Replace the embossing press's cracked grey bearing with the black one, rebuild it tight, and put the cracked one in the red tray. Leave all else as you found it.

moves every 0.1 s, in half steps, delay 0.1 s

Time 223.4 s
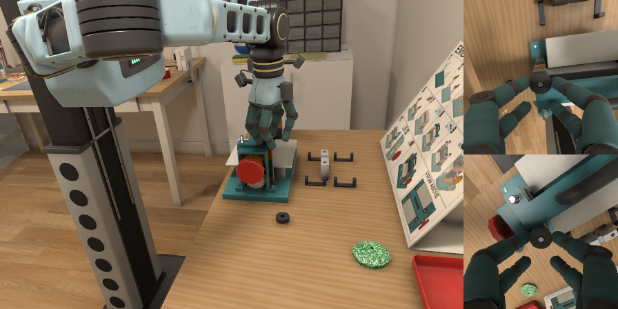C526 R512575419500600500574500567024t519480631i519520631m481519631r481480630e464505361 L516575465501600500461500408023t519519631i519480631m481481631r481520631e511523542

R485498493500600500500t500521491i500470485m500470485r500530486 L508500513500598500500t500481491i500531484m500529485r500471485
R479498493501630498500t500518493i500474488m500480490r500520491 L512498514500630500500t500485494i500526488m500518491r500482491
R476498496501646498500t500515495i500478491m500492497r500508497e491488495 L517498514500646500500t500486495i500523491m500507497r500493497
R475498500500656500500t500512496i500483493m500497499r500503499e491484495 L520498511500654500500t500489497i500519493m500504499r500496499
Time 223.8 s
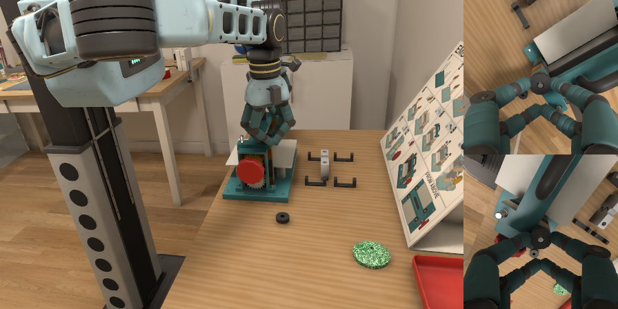C526 R510575418500600500599500512020t518482630i519518631m481505626r481494626e462504360 L518575467500600500415500447020t519517630i519481630m481495626r481506625e510522543

R475498507500658500500t500509498i500486496m500500501r500500501 L522498505501658498500t500490497i500517494m500502500r500498500
R475498511500660500500t500507499i500490497m500503502r500497502 L523498501501658498500t500492498i500514496m500500501r500500501
R481498515500660500500t500505499i500492498m500505502r500495502 L523498495501660498500t500494499i500511497m500497502r500503502
R484498518500660500500t500504499i500494498m500506502r500494502e506488508 L520498490501660498500t500495499i500508498m500495502r500505502
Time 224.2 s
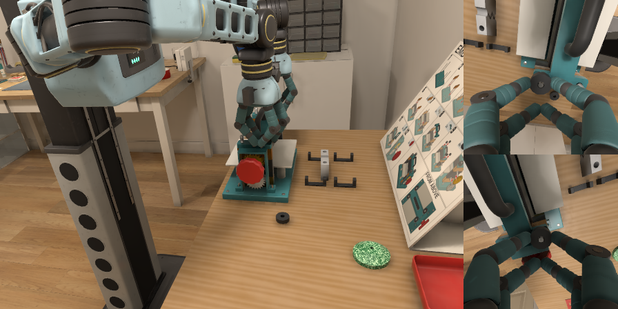C526 R506575419500600499573499431022t518482631i519519631m481508628r481491628e462502360 L522575468500600500405500531021t519518631i519481631m481493627r481508627e511521543

R487498521500654500500t500503499i500495498m500506502r500493502e510488514 L517498487500654500500t500496499i500506498m500494502r500506502
R491498520500644500500t500502499i500496499m500506502r500494502e510486514 L514498483500644500500t500497499i500504499m500494502r500506502
R495500517500614500500t500501499i500498499m500501500r500499500e510490514 L509500486500614500500t500498500i500502500m500499501r500501501
R496498511501572498500t500501500i500499500m500497499r500504499 L503500490498572499500t500499500i500501500m500503499r500497499
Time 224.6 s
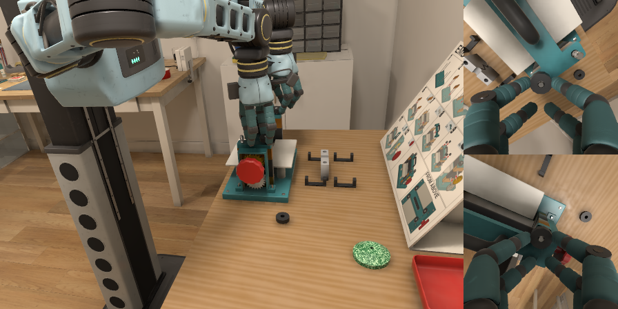C526 R505575422500600499501499400023t518481631i519520631m481514630r481485630e463500362 L524575465500600500456500590022t519519631i519481631m481487629r481513629e511521541

Rt500498500i500502500m500498499r500502499 Lt500502500i500498500m500502499r500498499
Rt500496500i500504500m500501499r500499499 Lt500504500i500496500m500499499r500501499
Rt500494500i500506500m500509501r500492501 L498498499501502498500t500506500i500494500m500491501r500509501
R498500499m500511502r500490502 Lm500488502r500511502
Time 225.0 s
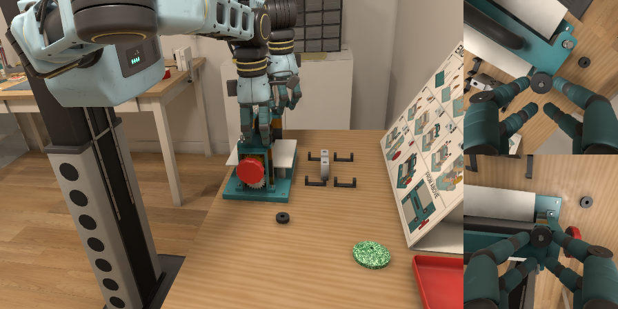C526 R505575423500600500486500401030t518477631i519523631m481514629r481486629e463500362 L525575465500600499470500595029t519523631i519477631m481487629r481513629e511521540

Rt500498500i500502500m500510502r500491502 Lt500502500i500498500m500489502r500510502
Rr500493502 Lr500507502
R500500500500494500500m500504501r500496501 L497500501500494500500m500496501r500505501
R508500496500462500500 L496500507500462500500m500497501
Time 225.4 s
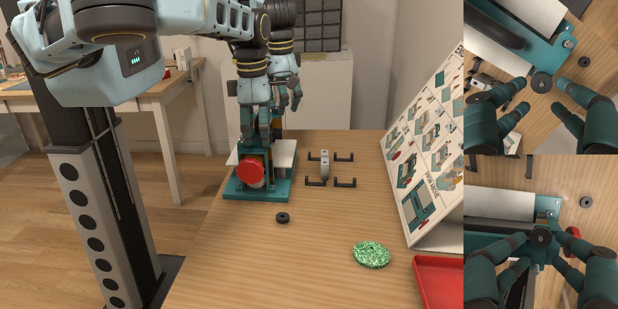C526 R505575423500600500487500401035t518475631i519526631m481523631r481476631e463500362 L525575465500600500469500595034t519525631i519475631m481477631r481523631e512521540

R515500492500422500500 L492500512500422500500
R516498490500384500500r500499500 L487500515500384500500e496500513
R512498489500360500500 L482500515500360500500e496500513
R504498487500348500500 L479498508499350502500e498502508
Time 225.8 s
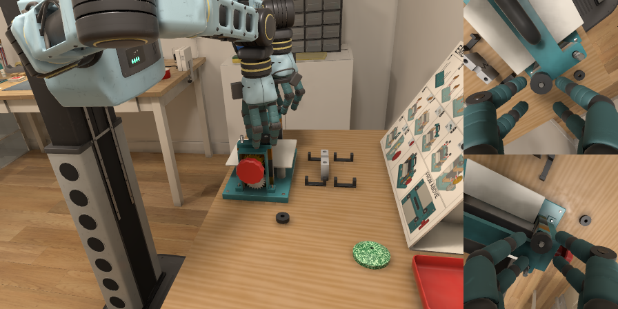C526 R507575422500600500538500408035t518475631i519526631m481524631r481475631e463501362 L523575467500600500425500567034t519525631i519475631m481475631r481525631e511521542

R502500482500344500500 L477498501499344502500e499504502
R504498480500342500500 L479498493500342500500e502504494
R510498482500342500500 L481498488500342500500
R516500488500340500500 L485500487500342500500
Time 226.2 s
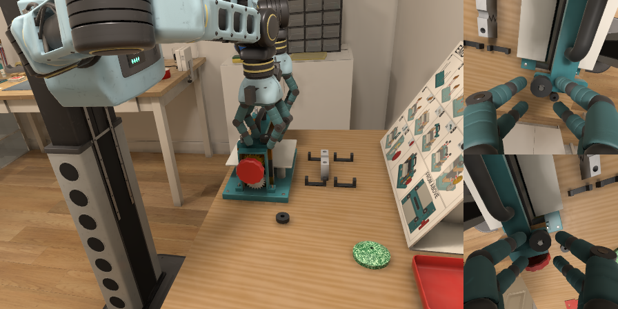C526 R508575419500600500595500469035t518475631i519526631m481524631r481475631e462503360 L520575466500600500401500487034t519525631i519475631m481475631r481525631e511521542

R518500495498342499500e508506507 L487500489500344500500
R520500504498350499500 L480500496500352500500
R517500507498366499500t500505500i500494500m500495500r500505500 L475500500500366500500t499495500i500506500m500506500r500495500
R510498507500406500500 L478498503500406500500
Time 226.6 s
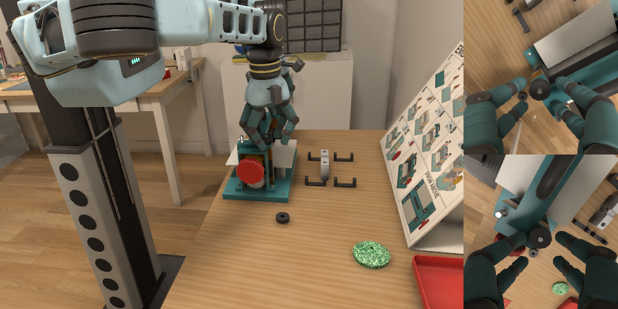C526 R511575418500600500587500550033t518476631i519525631m481524631r481476631e464505361 L518575465500600500443500418032t519525631i519476631m481476631r481524631e511522541

R504498506500448500500t500505500m500495500r500505500 L487498502500446500500t500495500
Rt500504499i500494498m500494498r500506498 Lt500497499i500505498m500504498r500497499
R498500499500500500500t500512496i500482493m500482493r500518493 L496500501500500500500t500491497i500515495m500514495r500487496
R493500496500538500500t500517493i500475489m500476489r500524489 L501500504500538500500t500489496i500518493m500517493r500484494
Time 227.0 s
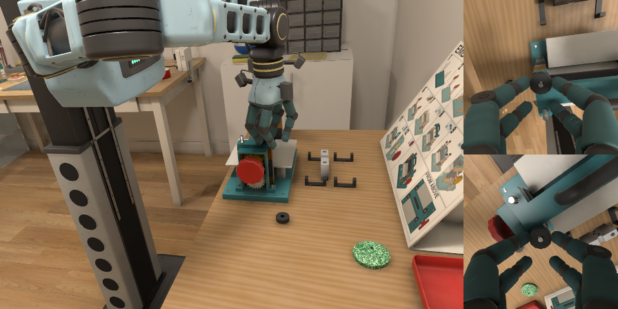C526 R512575419500600500573500568022t518481631i519519631m481516629r481484629e464505361 L516575465500600500463500407022t519519631i519481631m481483630r481518630e511523541

R487498494500578500500t500515494i500477490m500480491r500520491 L503500509500580500500t500489496i500519493m500516494r500484494
R482498492500618500500t501514495i500479491m500491496r500509496 L508498513500618500500t500491497i500517494m500507497r500492497
R477498495500640500500t501511496i500482493m500496499r500504499e490488493 L514498515500640500500t500494497i500513495m500499500r500501500
R475498498500652500500t501509497i500485495m500498500r500501500e491484495 L517498512498652499500t500496499i500510497m500496502r500504502
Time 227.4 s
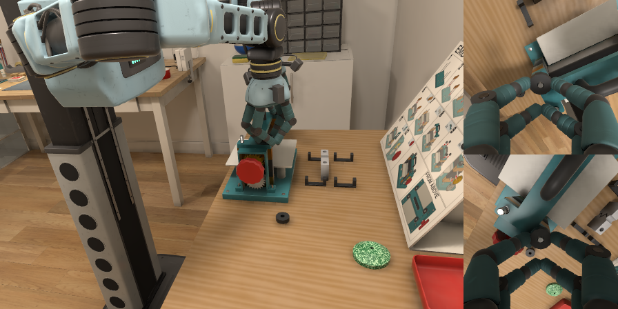C526 R510575418500600500598500522021t519482630i519518630m481506626r481494626e463505360 L518575467500600500421500439021t519518630i519481631m481494626r481507627e511522543

R473498504501656498500t500508498i500487496m500500501r500500501 L520498509498656499500t500498499i500508497m500494502r500506502
R476498509500660500500t500507498i500489496m500501501r500499501 L520498502500658500500t500496499m500496502r500504502
R477498514500660500500t500506498i500490497m500502501r500497501 L521498498501658498500i500510496m500499500r500501500
R480498517500660500500t500505499i500492498m500504502r500496502 L520498492501660498500t500493497i500513495m500504498r500496498
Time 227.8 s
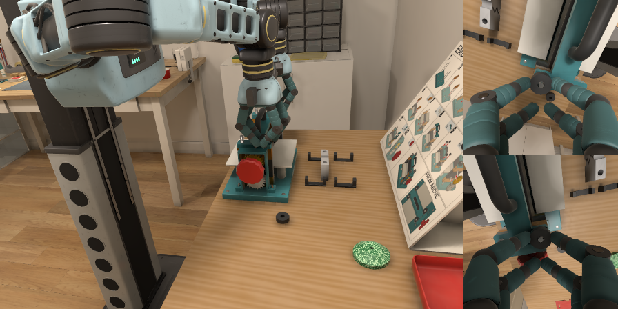C526 R506575419500600500580500439021t519481630i519519631m481507627r481492627e462503360 L521575468500600500402500520022t519519630i519481631m481490628r481512628e511522543

R485498520501658498500t500503500i500494499m500505502r500495502e507486511 L518498489499658497500t500492497i500515494m500506497r500494497
R489498522501650498500i500495499m500505502r500495502e510488514 L515498486500650500500t500489497i500517494m500508497r500492497
R493498521500634500500t500502500i500496499m500503501r500497501e510486514 L511498485500634500500t500491498i500514496m500505499r500495499
R495500515500594500500t500501499i500498499m500499499r500501499 L506498487500592500500t500497500i500505499m500500501r500500501
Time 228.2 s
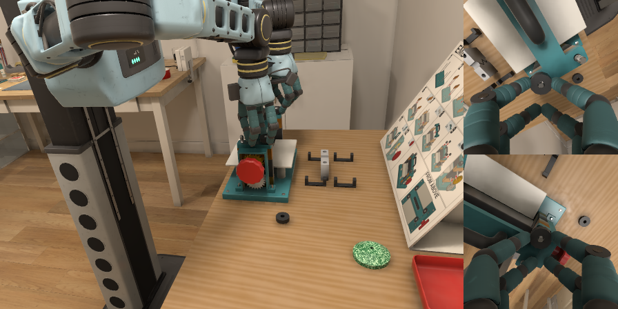C526 R505575422500600499509499400023t518481631i519520631m481512629r481487629e463501361 L524575466500600500449500586021t519519630i519482631m481494626r481507626e511521541

Rt500499500i500501500 Lt500502500i500499500m500496501r500504501
Rt500497499i500503499m500500499r500499499 L499498497498520499500t500503500i500496500m500494501r500506501
R500498500500500500500t500495500i500505500m500504500r500496500 L497498501500500500500t500504499i500496499m500494500r500506500
R508498496500462500500t500494500i500506500m500511502r500490502 L496498507500464500500
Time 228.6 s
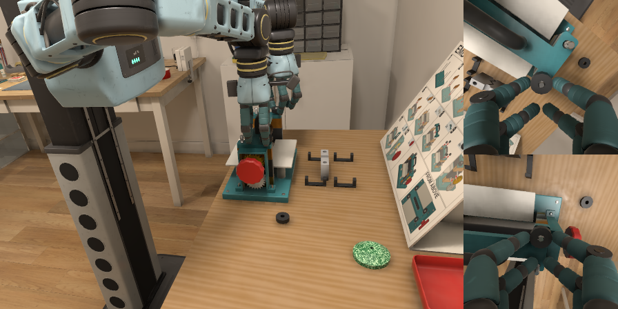C526 R505575423500600499487499401028t518478631i519522631m481512628r481487628e463500362 L524575465500600500469500595027t519522630i519479631m481489627r481512628e511521540

R515498492500422500500t500497500i500503500m500511502r500490502 L492498512500422500500t500501500i500497500m500492501r500506501e498498508
R516500490500384500500t500499500m500510502r500491502 L487500515500384500500t500501501m500491503r500508503e496498511
R512500489500360500500 L482500515500360500500i500498501m500490503r500509503e496500513
R505500485500348500500 L478500510500350500500t500501501m500492503e497502510
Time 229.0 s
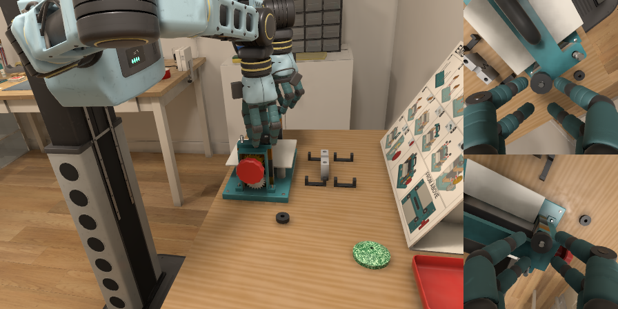C526 R507575422500600499538499408034t518475631i519525631m481523631r481477630e464501362 L523575467500600500425500567031t519524631i519476631m481481629r481519630e511521542

R502500482500344500500 L477498501500344500500r500505501
R504498480500342500500m500501500r500499500 L479498493500342500500i500499500m500497501
R510500482500340500500 L481498486500342500500
R514500488500340500500e502510501 L485500487500342500500m500498500
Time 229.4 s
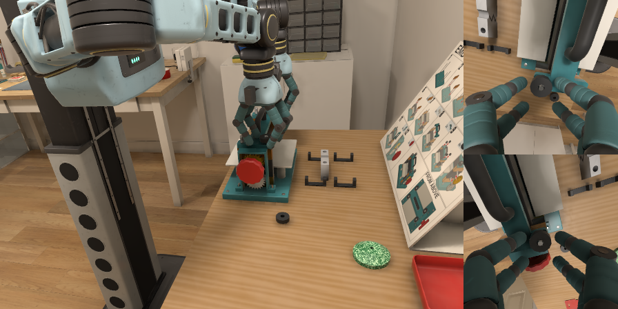C526 R508575419500600500595500469034t518475631i519525631m481524631r481476631e462504360 L520575466500600500401500487033t519525631i519475631m481476631r481524631e511521542

R518500495500342500500e508508507 L487500489499344502500
R520498504500352500500e512506510 L480500496499350502500m500499500
R517498507498366499500t500504500i500495500m500496500r500504500e515506513 L475498500500366500500t500495500i500505500m500505500r500496501
R510498507498406499500 L478500503500406500500m500505500
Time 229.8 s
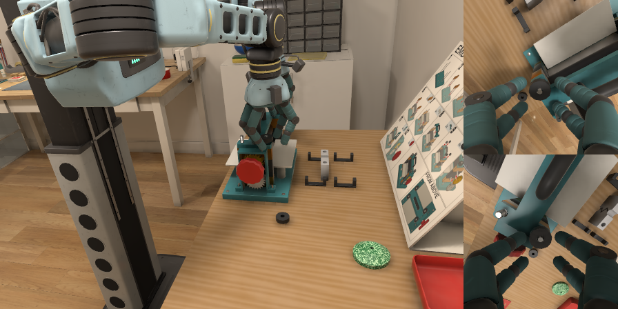C526 R511575418500600500587500550033t518476631i519525631m481524631r481476631e463505361 L518575465500600500443500418032t519524631i519476631m481476631r481524631e511523541

Rt500504500m500496500 L487498502500448500500t500495500r500496500
R501500503500480500500i500499500m500499500r500501500 Lt500497499i500504499m500504499r500496499
R498500499500500500500t500508498i500487496m500488496r500512496 L497498501500500500500t500490496i500515495m500515495r500485494
R492500498500538500500t500502500i500498500m500498500r500502500 L501500504500538500500t500484494i500523491m500523491r500477491
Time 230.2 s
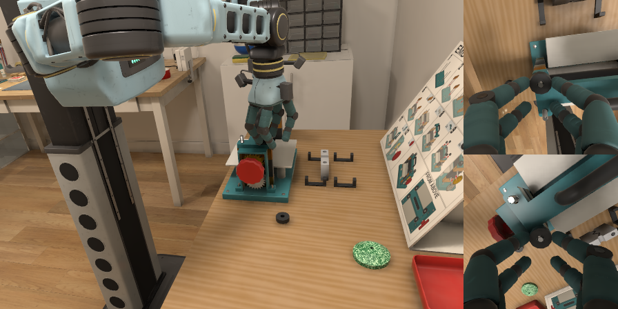C526 R512575419500600500574500568024t518480631i519520631m481519630r481480630e464505361 L516575465500600500462500407022t519519631i519480631m481482630r481517630e511523541

R487498494500578500500t500509497i500485495m500486495r500514495 L505500510500578500500i500523490r500479491
R481498494500616500500t500518493i500472487m500477489r500523489 L508498513500616500500i500521491m500511495r500489495
R477498495500640500500t500521490i500468483m500473485r500527485e487488489 L514498515501640498500t500490497i500516495m500502500r500498500
R475498498501652498500t500517493i500473487m500485493r500515493 L517498512499652497500t500493498i500512496m500498501r500502501
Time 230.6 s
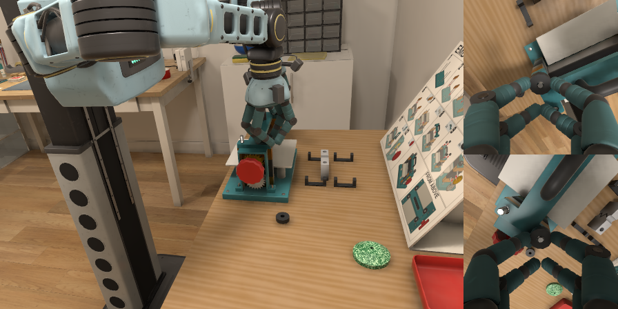C526 R510575418500600500598500522020t518482630i519518630m481505626r481495625e463505360 L517575467500600500421500438020t519518630i519481630m481494626r481506626e511523543

R474498502501658498500t500515495i500477490m500492497r500508497 L520498509498656499500t500495499i500509498m500495502r500504502
R476498509500660500500t500511497i500481493m500496499r500504499 L522498503500658500500t500496499i500506498m500494502r500506502e501490496
R477498514502660501500t501509498i500484495m500498500r500501500 L521498498500658500500t500497500i500505499m500493503r500506503e503490490
R482498517502660501500t501507498i500488496m500501501r500498501 L521498492501660498500i500504499m500494502r500506502e505490485
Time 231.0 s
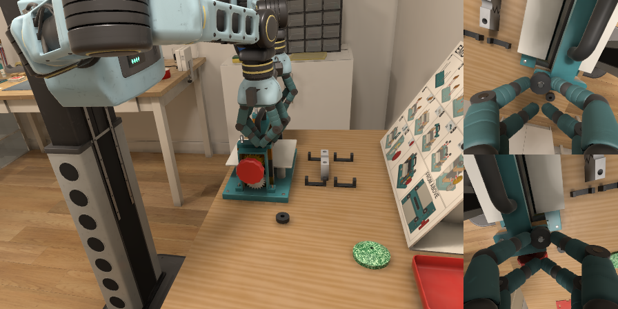C526 R506575419500600499579499439021t518482630i519518631m481506627r481494627e462502360 L521575468500600500402500520022t519519631i519481631m481488629r481511628e510521543

R485498520500658500500t500505499i500490497m500504502r500496502 L519500487501658498500t500497500i500503500m500495502r500505502e505494483
R489498522500650500500t500504499i500492498m500506502r500494502 L515500486499650497500t500498499i500502499m500496501r500504501e505496483
R493498521500634500500t500502500i500495499m500504502r500496502 L511500485498632499500t500498499m500498500e505496483
R496500513500592500500t500501500i500498500m500499500r500501500 L506500487500592500500t500499500i500501500m500501500r500499500
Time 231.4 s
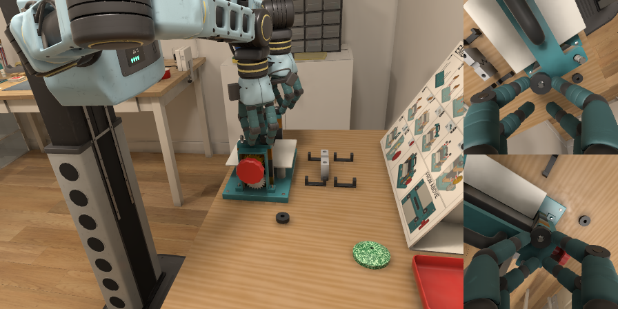C526 R505575422500600499509499400022t518481631i519519631m481511629r481489628e463501361 L524575466500600500449500586023t519519631i519480631m481483630r481516630e511520541

R498500508500550500500t500499500i500501500m500497499r500502499 L502498492500552500500t500501500i500499500m500501499r500499499
Rt500497500i500503500m500500499r500500499 Lt500503500i500497500m500499499r500501499
Rt500495499i500505499m500503499r500497499 Lt500505500i500494500m500496500r500504500
Rt500493499i500506499m500512501r500489501 Lt500505500m500493501r500508501
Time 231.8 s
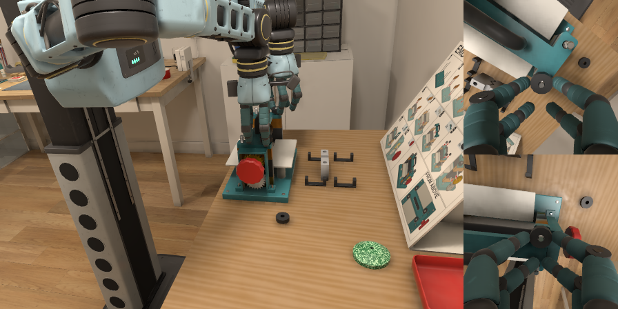C526 R505575423500600499487499401028t518478631i519522632m481510628r481489628e463501362 L524575465500600500470500595028t519523631i519478631m481483629r481516629e512520540

Rt500497500i500503499m500513502r500488502 Li500497500m500493501r500508501
Ri500501500m500511503r500489503 L497500501t500501499m500494501
Rm500507502r500493502 Lr500504501
Rm500504501
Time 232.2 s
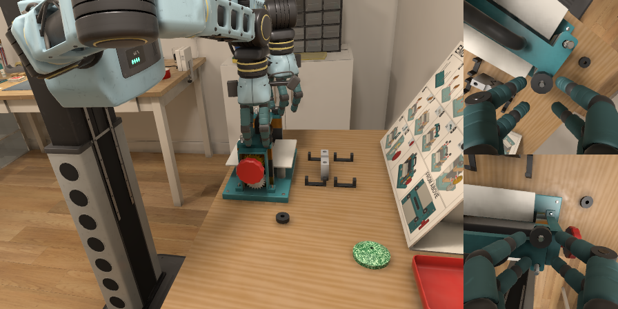C526 R505575423500600499487499401034t518475631i519525631m481522630r481478630e463501362 L525575465500600500470500595034t519525631i519475631m481476631r481523630e512520540

R500498500501494498500r500497501 L497500501500492500500
R508498496500462500500 L496498507500460500500
R515498492500424500500e502502501 L492498512500422500500
R516500490500386500500 L487498515500386500500
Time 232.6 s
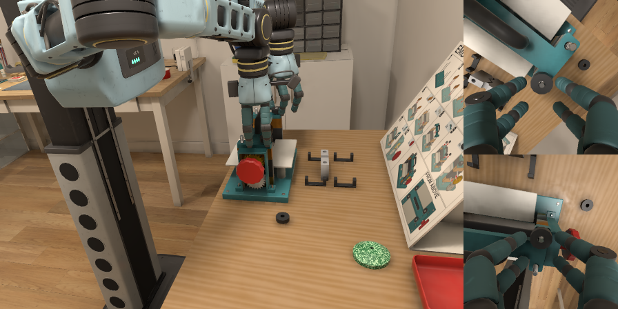C526 R506575422500600500503500400034t518475631i519525631m481524631r481475631e463501362 L524575465500600500454500589034t519525631i519475631m481476631r481525631e511520541

R510500488500362500500m500501500 L482500515500362500500
R504500487500348500500 L478500510500350500500
R502498482500342500500e493512489 L477500501500344500500
R504498480500340500500e491506489 L480498491500342500500
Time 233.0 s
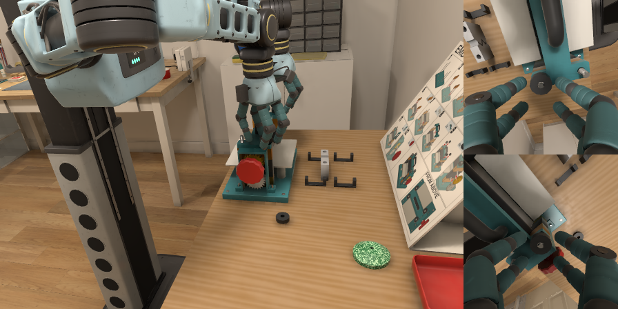C526 R507575420500600500573500432034t518475631i519525631m481525631r481475631e463503361 L521575467500600500405500530034t519525631i519475631m481476631r481525631e511521543

R510500482500340500500 L481498486500340500500
R514500488500342500500 L485498487499340502500
R520500496500344500500 L486500491499344502500
R520498504500350500500 L480500496500352500500
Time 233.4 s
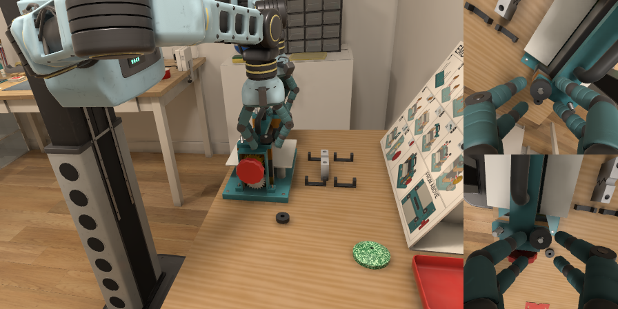C526 R510575418500600500599500512034t518475631i519525631m481525631r481475631e462505360 L519575465500600500416500446034t519525631i519475631m481476631r481525631e511522541

R517498507500366500500t500505500i500495500m500496500r500505500e515508513 L475500500500368500500t500496500i500505500m500504500r500495500
R510500507498406499500e510500509 L479500502500406500500
R504498506498448499500t500505500i500495500r500505500 Li500505500r500495500
Rt500503500i500497500m500496500r500504500 Lt500496500i500500499m500504500r500497500
